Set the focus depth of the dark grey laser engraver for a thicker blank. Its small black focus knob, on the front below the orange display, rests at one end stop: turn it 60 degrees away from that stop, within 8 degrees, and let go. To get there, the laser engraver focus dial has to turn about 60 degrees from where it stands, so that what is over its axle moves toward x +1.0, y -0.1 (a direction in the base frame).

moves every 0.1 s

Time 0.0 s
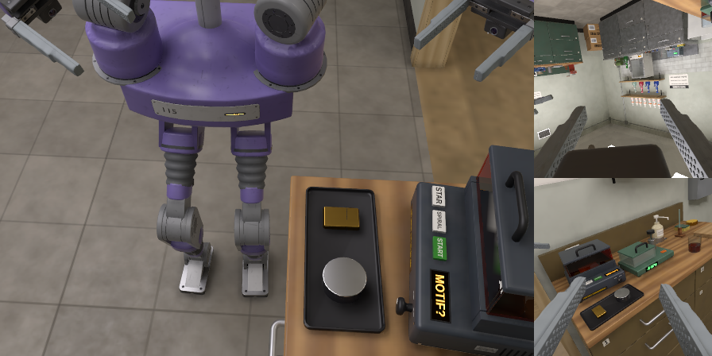C551 R452600382579519441439529427080e437574515 L556609386428517433568496426080e511568468

L500500500500500500460
L499503497500500497460
L496508493501500492460
L494513488502501488467
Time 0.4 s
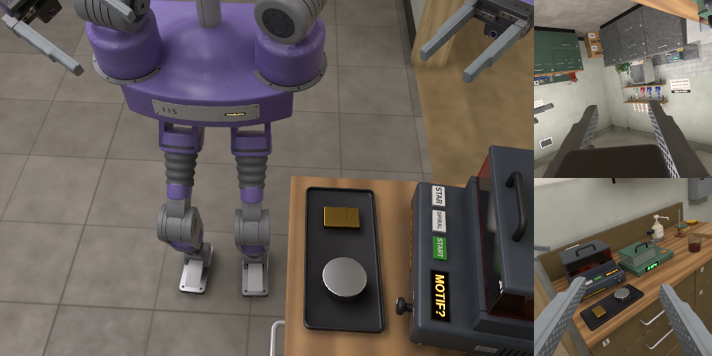C551 R452600382579519441439529427080e437574515 L556611384429521433567493426054e510568468

L493516484502501484500
L492518481502501481500
L492519481502501481500
L492519482502501481500
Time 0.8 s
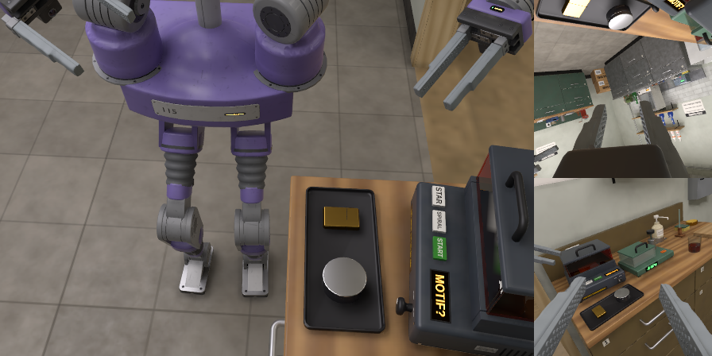C551 R451600382579519441439529427080e437574515 L552619376437543436561477424036e507568470

L493519482502500481500
L493518482502500481500
L493518482502501481500
L494518482502501481500
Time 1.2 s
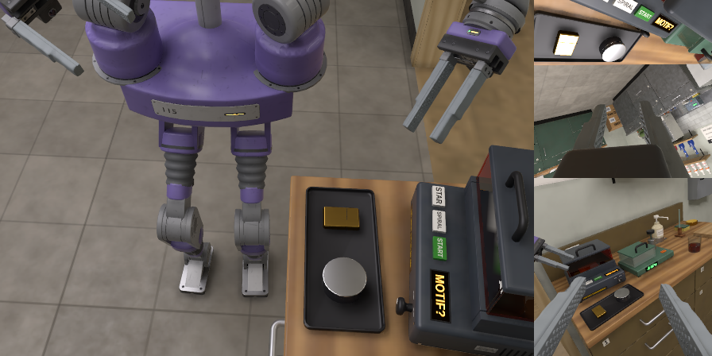C551 R451600382579519441439529427080e437574515 L549627368450561438551463423036e504568474

L494518482502500481500
L494518482502500480500
L494517482502501481500
L494517481502501481500
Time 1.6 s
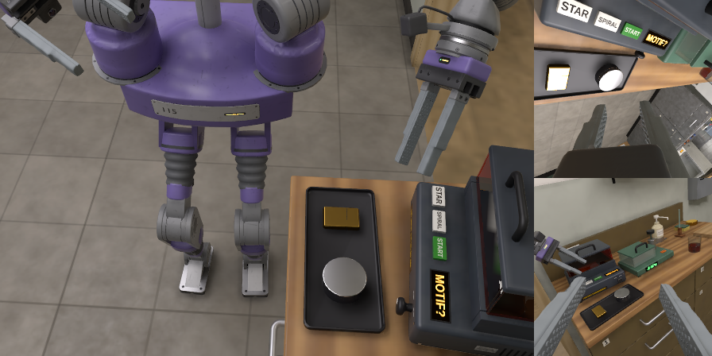C551 R451600382579519441439529427080e437574515 L546635360469574440538453421036e503568477

L494517481503500481500
L494517482503500481500
L495516482502501481500
L495516482502501481500
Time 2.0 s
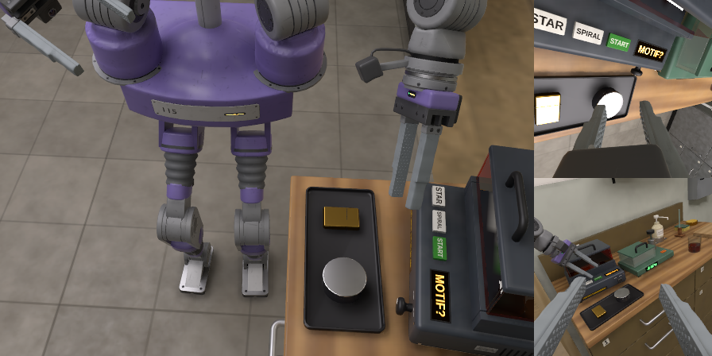C551 R451600382579519441439529427080e437574515 L544642352490582444523447419036e505567479

L495516482502501481500
L495516482502501481500
L495515482502501481500
L496515482502501481500
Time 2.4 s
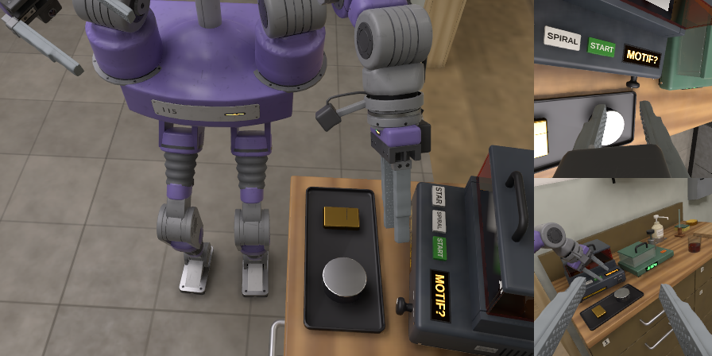C551 R452600382579519441439529427080e437574515 L542649345513583446506445417036e509567475

L496515481502501481500
L496515481502501481500
L496515482502501481500
L497513484502500483500
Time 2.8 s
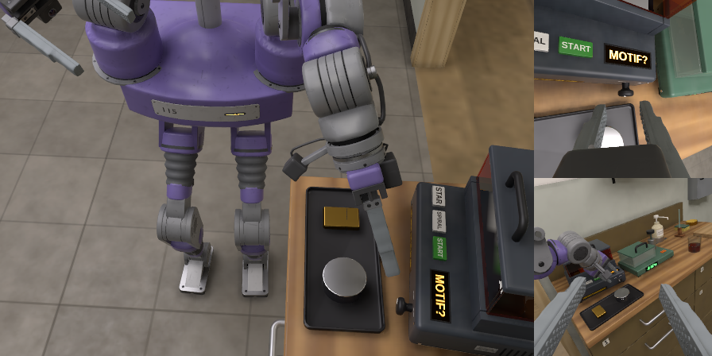C551 R452600382579519441438529427080e437574515 L540656337534578448490448415036e511568466

L498510488501500487500
L500506493501500492500
L500502498
hold
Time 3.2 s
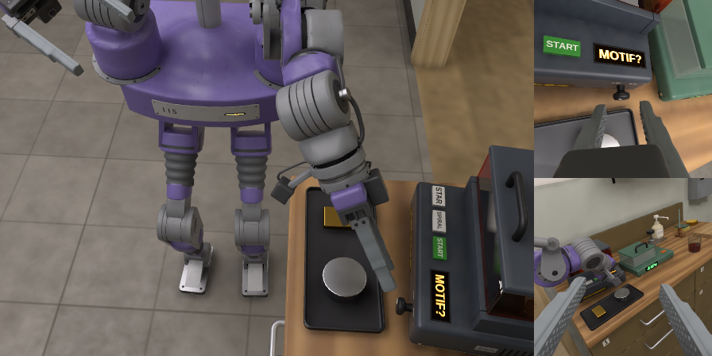C551 R452600381579519441439529427080e437574515 L540658334542575449485450415036e511570460

hold
L501502499
L504509495500501500500
L508516491
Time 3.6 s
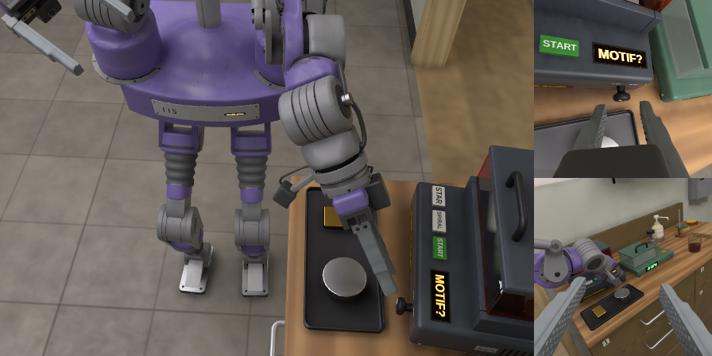C551 R451600382579519441439529427080e437574515 L541660333542575449485450415036e511570459

L510519489
L510519488
L507514491
L505509494
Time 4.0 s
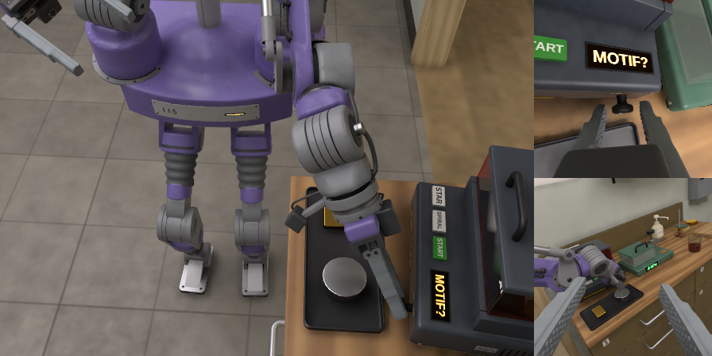C551 R452600381579519441439529427080e437574515 L544667328542575449485450415036e512572451

hold
hold
hold
L500500500500500500476
hold
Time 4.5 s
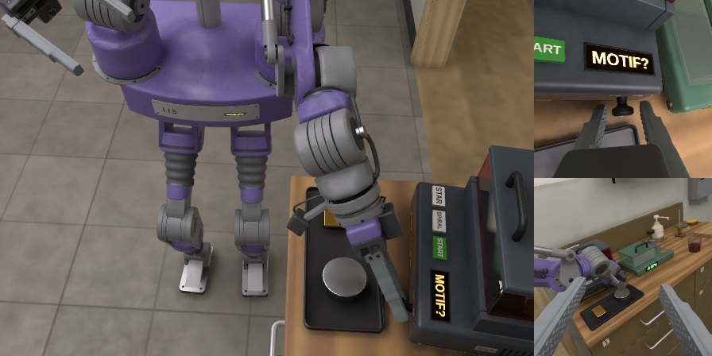C551 R452600382579519441439529427080e437574515 L545667328542575449485450415033e512573450

hold
hold
L500500500502500500500
L500500500507500499500
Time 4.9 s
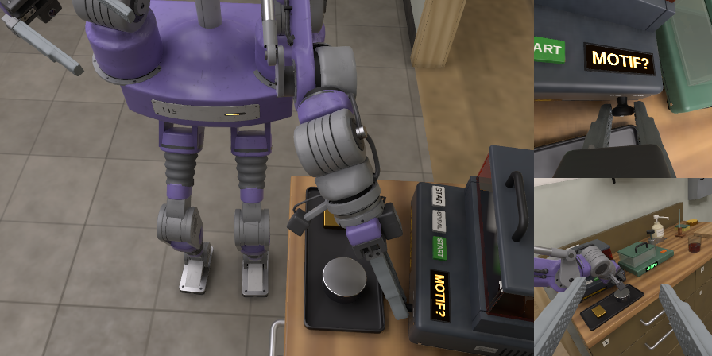C551 R452600382579519441439529427080e437574515 L545667328542576450485451414023e512573450

L500500500512500498500
L500500500516500497500
L500500500518500497500
L500500500519500497500
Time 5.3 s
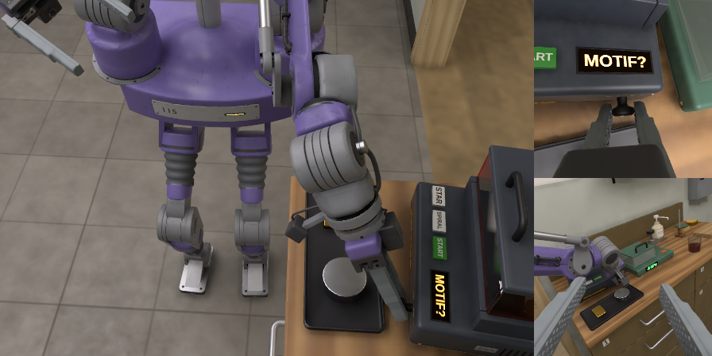C551 R452600381579519441439529427080e437574515 L545668328544582464483469407023e512575444

L500500501519500497500
L500500501519500496500
L500500501519500496500
L500500501519500496500
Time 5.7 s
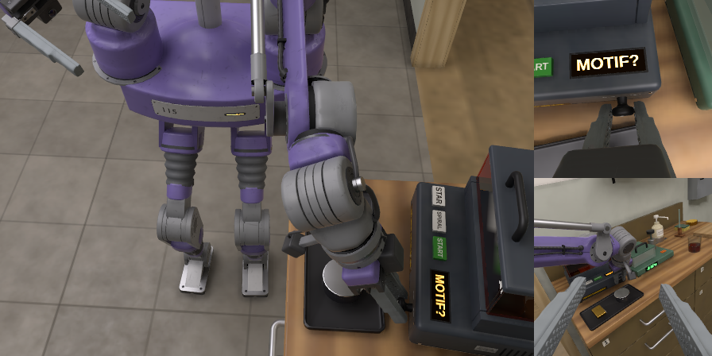C551 R452600381579519441439529427080e437574515 L545668329549587489482497402023e512582433

L500500501519500497500
L500500501519500497500
L500500501518500497500
L500500501518500496500
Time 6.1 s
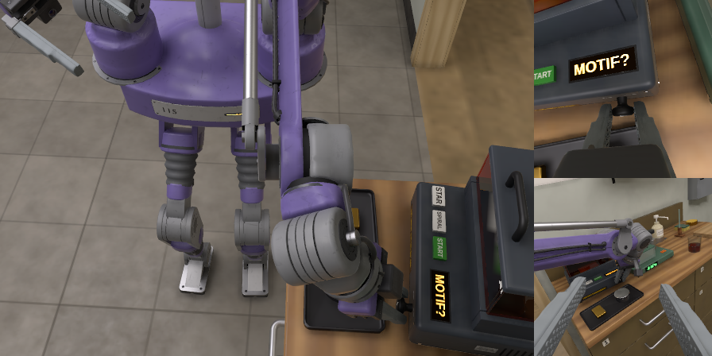C551 R452600381579519441438529427080e437574515 L545668329553583516483529406023e511592420

L500500501517500496500
L500500500514500497500
L500500500509500498500
L500500500504500499500
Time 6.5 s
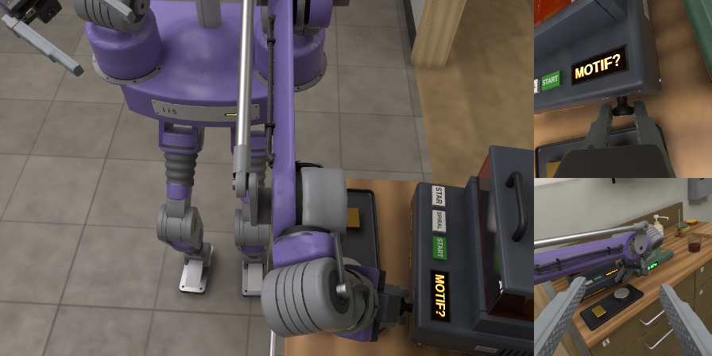C551 R452600381579519441439529427080e437574515 L545667329557576533484549414023e510602411

hold
hold
L500500500500500500513
hold
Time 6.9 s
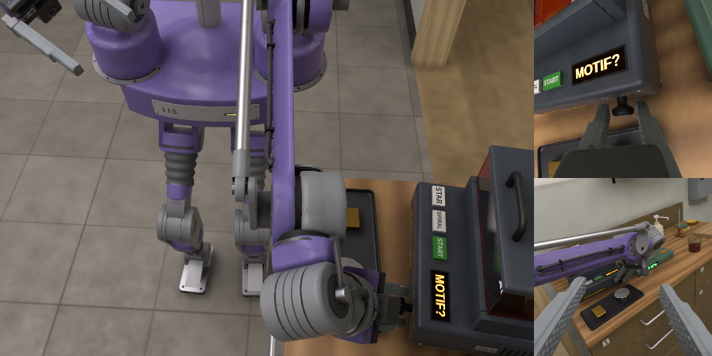C551 R452600382579519441439529427080e437574515 L545667329557575534484550415035e510603411

hold
hold
L497496498
L492489495
L488478493
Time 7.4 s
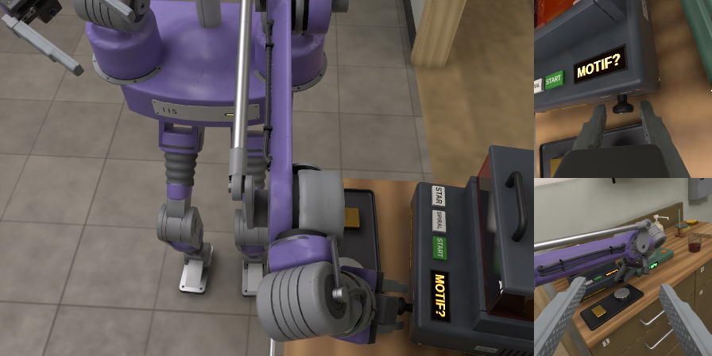C551 R452600382579519441439529427080e437574515 L543665328557575534484550415036e510604410

L488465493
L492457496
L497456499
L500462500
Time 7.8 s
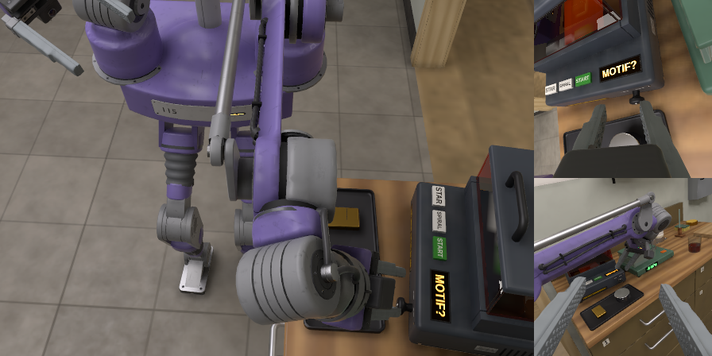C551 R452600382579519441439529427080e437574515 L540649326557575534484550415036e508606409

L500473500
L500484500
hold
hold
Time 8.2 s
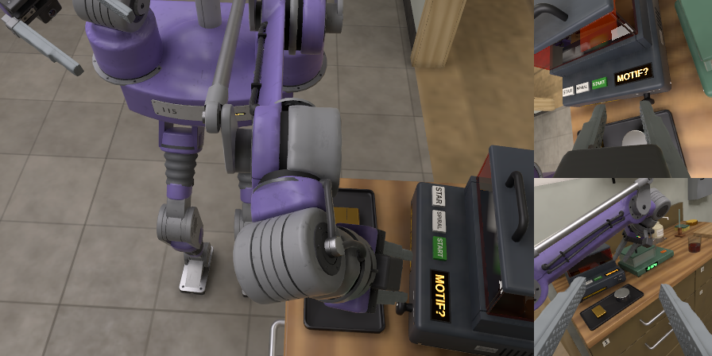C551 R451600382579519441439529427080e437574515 L540641326557575533484550415036e508609407

hold
hold
hold
hold
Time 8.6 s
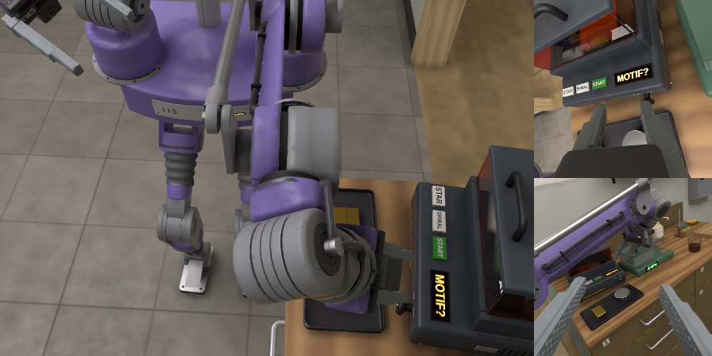C551 R452600382579519441439529427080e437574515 L540641326557575534484550415036e508609407

hold
hold
hold
hold
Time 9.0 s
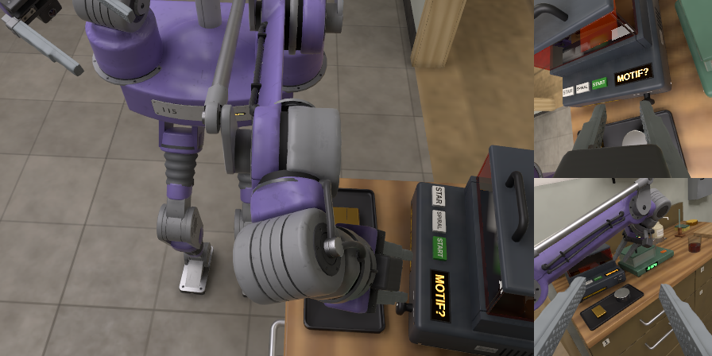C551 R452600382579519441439529427080e437574515 L540641326557575534484550415036e508609407

done
